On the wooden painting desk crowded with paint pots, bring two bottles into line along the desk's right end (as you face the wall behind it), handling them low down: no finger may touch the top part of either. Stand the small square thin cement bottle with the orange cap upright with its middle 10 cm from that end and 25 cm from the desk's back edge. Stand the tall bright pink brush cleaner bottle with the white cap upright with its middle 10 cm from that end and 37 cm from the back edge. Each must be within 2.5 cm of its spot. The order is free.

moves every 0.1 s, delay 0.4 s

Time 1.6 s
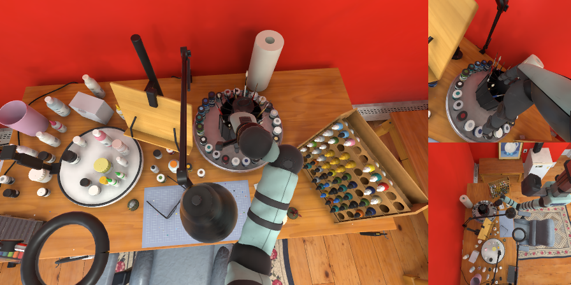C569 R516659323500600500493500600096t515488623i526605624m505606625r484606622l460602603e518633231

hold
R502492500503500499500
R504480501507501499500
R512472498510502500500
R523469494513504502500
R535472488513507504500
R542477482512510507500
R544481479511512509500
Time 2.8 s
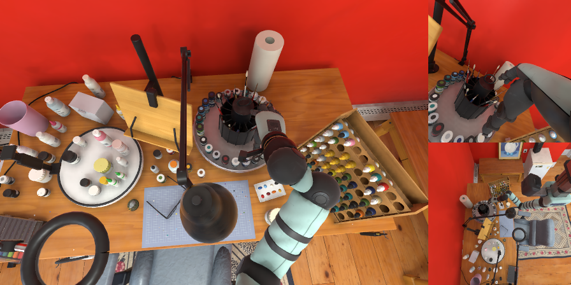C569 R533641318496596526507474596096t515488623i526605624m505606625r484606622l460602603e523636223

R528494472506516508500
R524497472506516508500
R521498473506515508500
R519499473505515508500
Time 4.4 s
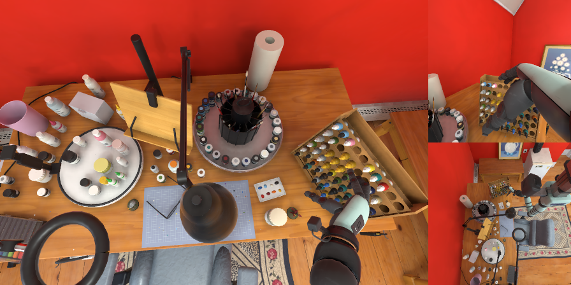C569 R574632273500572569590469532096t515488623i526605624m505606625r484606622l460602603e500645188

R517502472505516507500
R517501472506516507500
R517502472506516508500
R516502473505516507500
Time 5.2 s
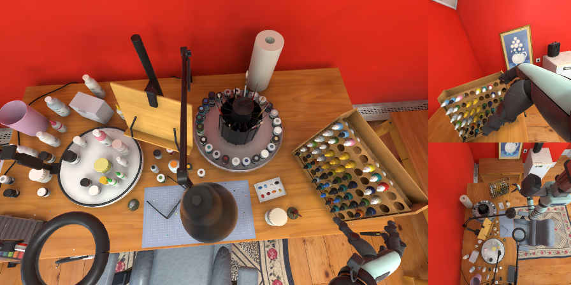C569 R590633249520561577598491482096t515488623i526605624m505606625r484606622l460602603e488644185

R504500495
hold
hold
hold
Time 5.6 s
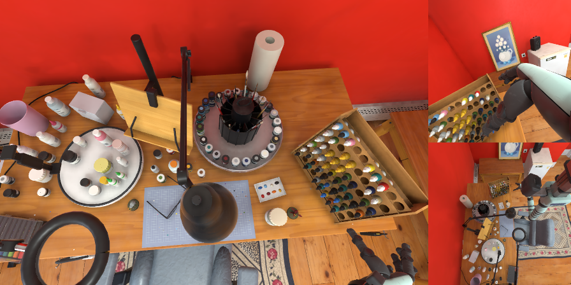C569 R596634240528557577594500466096t515488623i526605624m505606625r484606622l460602603e486644185

hold
Rr501490501l501498501
Rr504458494l505476507
Rr505437467l511447495
Rr503450447l512441467
Rr501480458l507463454
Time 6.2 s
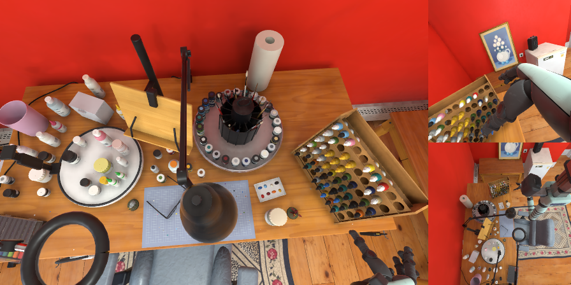C569 R596634240529558576593500464096t515488623i526605624m505606625r484606622l460602603e486644185

Rr500498478l501491467
Rr500500492l499502486
Rr500500496l500501494
B499503500
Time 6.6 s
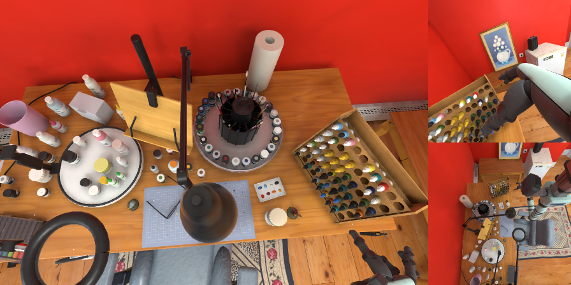C569 R596634240529558576593500464096t515488623i526605624m505606625r489542589l472547596e486644185

B498510500
B496520500
B494530500
B492539500
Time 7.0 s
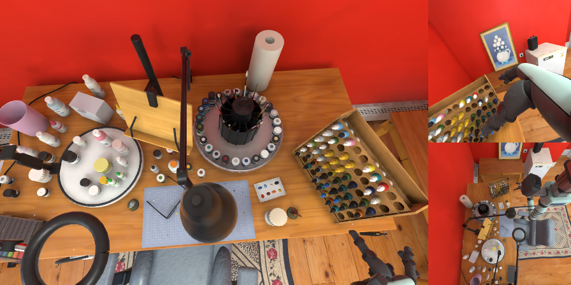C569 R596634240529558576593500464096t515488623i526605624m505606625r489540567l473538562e486644185

B491546501
B490553501
B488558500
B487562500
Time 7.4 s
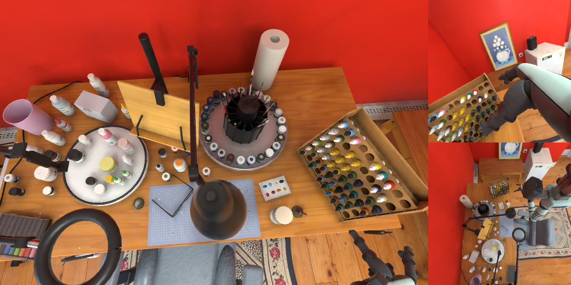C569 R596634240529558576593500464096t515488623i526605624m505606625r489540566l473537560e486644185

B487565501
B487566501
B487565500
B487563500
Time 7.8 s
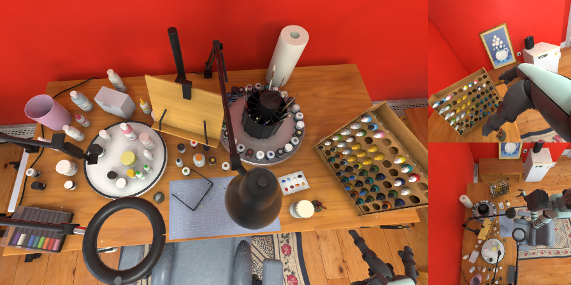C569 R596634240529558576593500464096t515488623i526605624m505606625r489540566l473537560e486644185

R500500500 B488559500
B489555501
B491549501
B492541500
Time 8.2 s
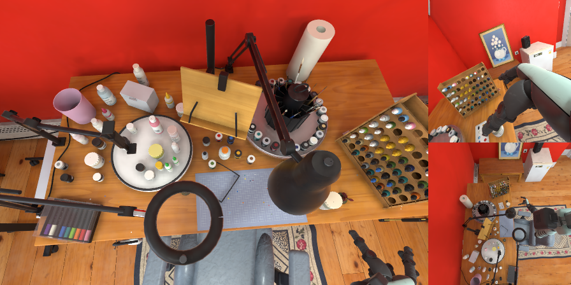C569 R596634240529558576593500464096t515488623i526605624m505606625r489540566l473537560e486644185

B494532500
B495523500
B497514500
hold
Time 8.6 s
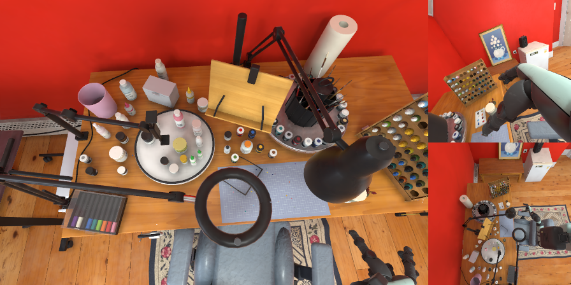C569 R596634239529558576593500464096t515488623i526605624m505606625r489540566l473537560e486644185

hold
hold
hold
hold
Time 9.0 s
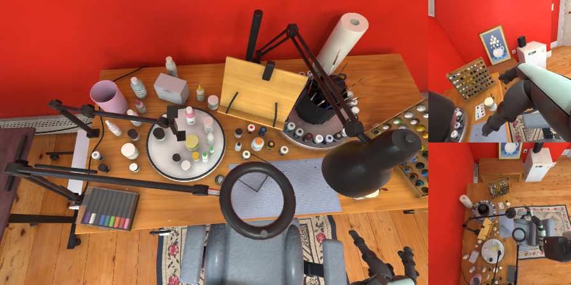C569 R596634239529558576593500464096t515488623i526605624m505606625r489540566l473537560e486644185

hold
R500503500e500503500
R500508500e500508500
R500513500e500514500
R500517500e500518500
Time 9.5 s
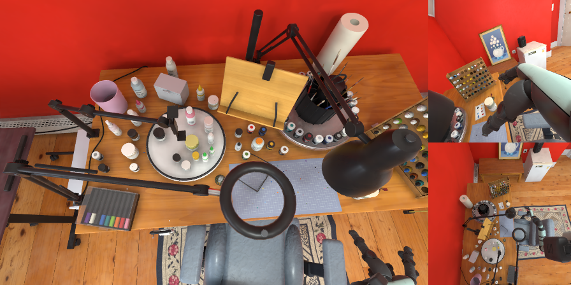C569 R596634240529558576593500464096t515488623i526605624m505606625r489540566l473537560e486644185

R500521500e499520499
R500525500e497520498
R500525500e497520499
R500523500e498520499
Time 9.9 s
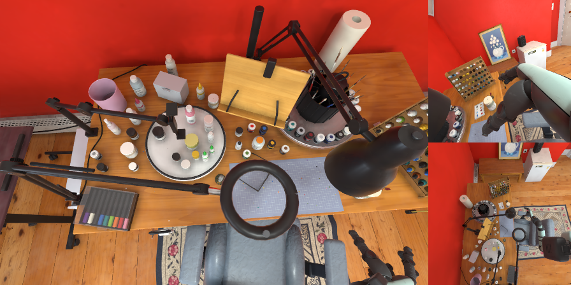C569 R596634239529558576593500464096t515488623i526605624m505606625r489540566l473537560e486643185

R500521500e499520499
R499519500e500520500
R500519500e500520500
R500519500e501520500
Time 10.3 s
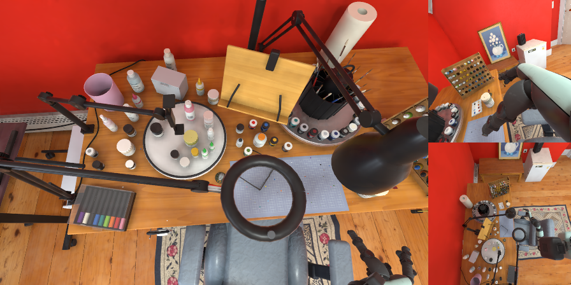C569 R596636239529558576593500464096t515488623i526605624m505606625r489540566l473537560e485643184

R500520501e500520500
R500520500e500520500
R500521500e500520500
R500519500e500520500
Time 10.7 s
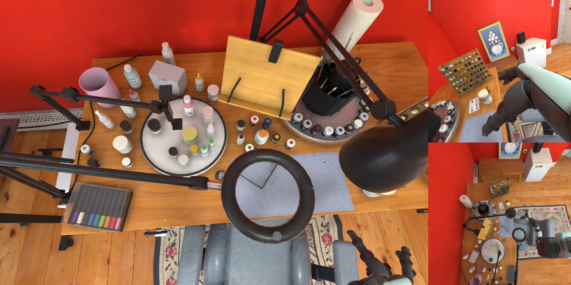C569 R596636239529558576593500464096t515488623i526605624m505606625r489540566l473537560e485643184

R500520500e500520500
R500519500e501520500
R500519500e500520500
R500519500e500520500
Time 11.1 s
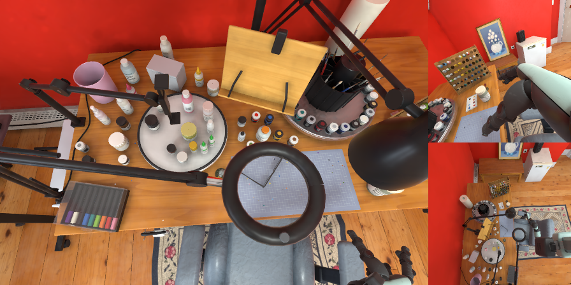C569 R596636240529558576593500464096t515488623i526605624m505606625r489540566l473537560e485642184

R500520500e500520500
R500520500e500520500
R500519500e500520500
R500520500e500520500
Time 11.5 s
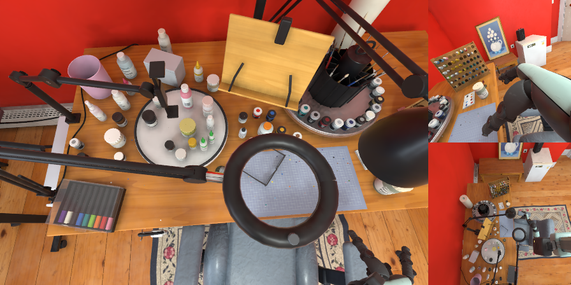C569 R596636240529558576593500464096t515488623i526605624m505606625r489540566l473537560e485643184

R500520500e500520500
R500518500e501520500
R500515500e503520501
R500511500e504517502
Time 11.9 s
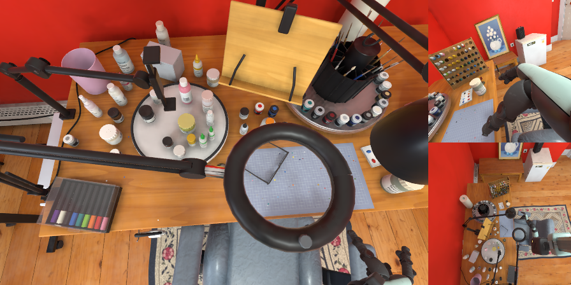C569 R596636239529558576593500464096t515488623i526605624m505606625r489540566l473537560e485643184

R500506500e503510501
Re501502500
hold
hold
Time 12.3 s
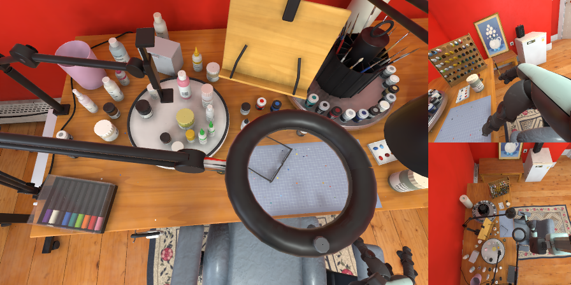C569 R596635239529557576593500464096t515488623i526605624m505606625r489540566l473537560e486644185

hold
R500500500
R498499507500499500500t500503501i500497501m500497500
R493499518501498500500t500507501i499493501m500493500
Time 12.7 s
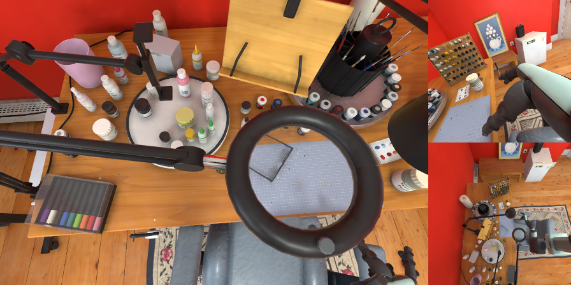C569 R596634240529558576593500464096t515488623i526605624m505606625r489540566l473537560e486644185

R489499527501497500500t500509501i499491501m500490500
R487500532501496499500t500510500i499490500m500489500
R487499534501496499500t500510500i499491500m500489500
R486499537501496500500t500511500i499490500m500490500
R484499540501495500500t500506500i500496500m500495500
